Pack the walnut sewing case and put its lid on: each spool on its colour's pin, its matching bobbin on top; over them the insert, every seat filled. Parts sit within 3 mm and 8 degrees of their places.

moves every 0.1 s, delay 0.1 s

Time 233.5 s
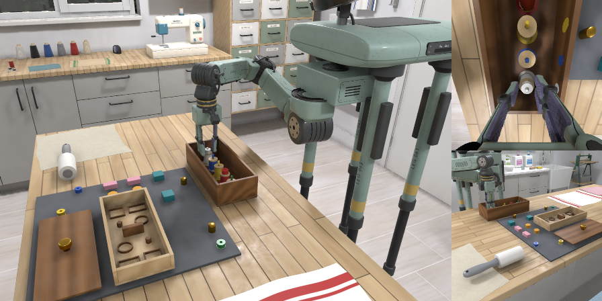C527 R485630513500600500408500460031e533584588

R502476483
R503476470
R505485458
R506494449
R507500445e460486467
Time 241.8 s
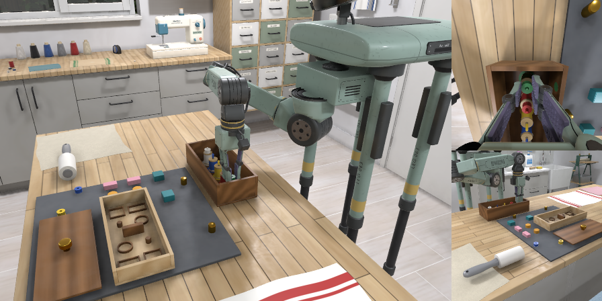C527 R505629467500600500408500460019e494583556

hold
R500501500
hold
hold
R500501500500500500512
hold
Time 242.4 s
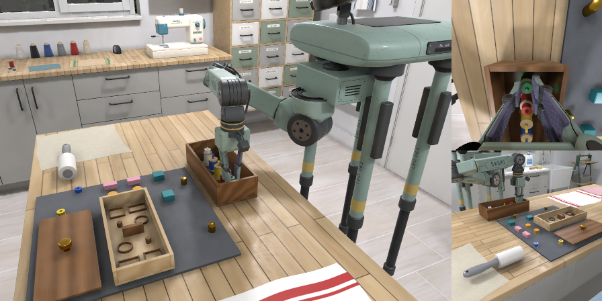C527 R505630467500600500408500460019e494583556

hold
hold
hold
hold
R500491500
R497481500
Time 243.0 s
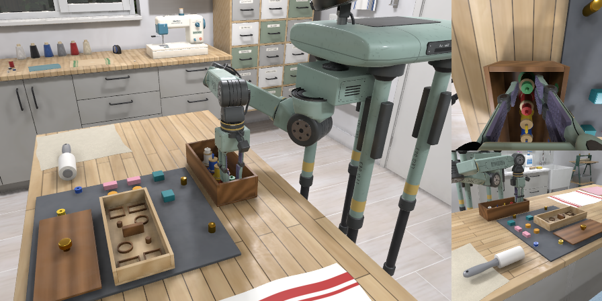C527 R505630467500600500408500460031e494583556

R488473500500498500500
R477473500500495500500
R463482500501493500500e504487498
R453494500501492500500e502491497
R449501501501491501500
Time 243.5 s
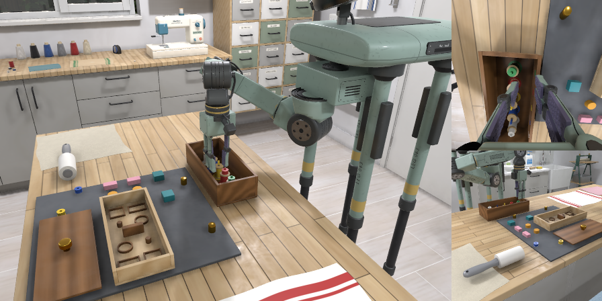C527 R493618467500600500412501453031e495578555

R447504501501490501500
R448505501501490501500e496496491
R448505500501490502500e497492490
R446504501501490503500e493499487
R446505500501490502500
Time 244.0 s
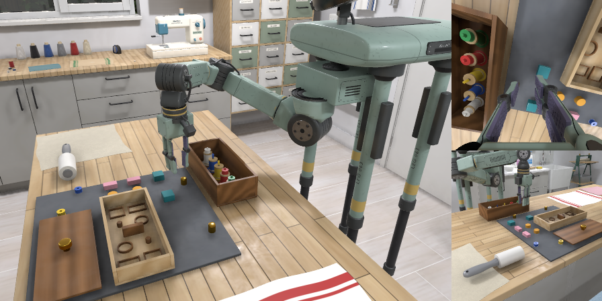C527 R464620467499600502422501438031e493578550

R447505500501490502500
R447504501500490502500
R448505501500491502500
R447505500501491502500
R447505499501490502500
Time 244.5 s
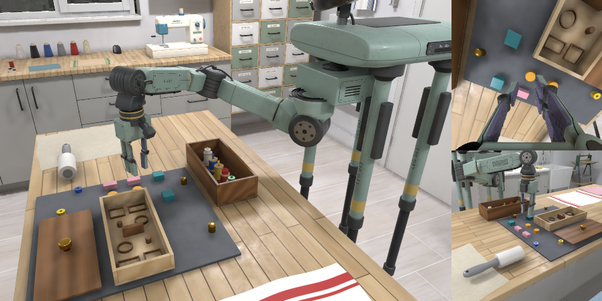C527 R435622467498600503434501425031e486582540

R447505500501490502500
R447505500501490503500
R446504500500490503500
R452504499500491502500
R458504500501492502500
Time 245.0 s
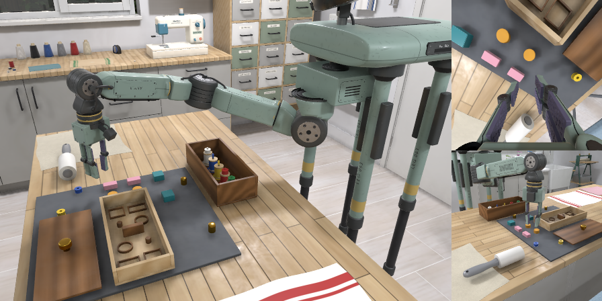C527 R407624467496600503449500414031e480584521

R469504500501494503500
R480503500501496502500
R490501500
hold
hold
